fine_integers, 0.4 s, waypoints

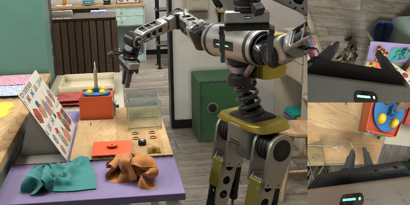R 272 -502 183, 8 -28 -96, -3 -96 28, 24. L 339 420 444, 0 0 -100, 84 -54 0, 110. Base. Camera 1163 1461 697, -45 -85 -27, -88 47 -4
27171,-50164,18273,28573,-305,1162,2392,33925,42040,44401,27511,15135,-11,11000,0,0,0

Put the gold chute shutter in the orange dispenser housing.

30295,-36064,18207,26857,4939,-1786,3591,33952,42028,44403,27508,15133,-16,11000,-21,1,-1
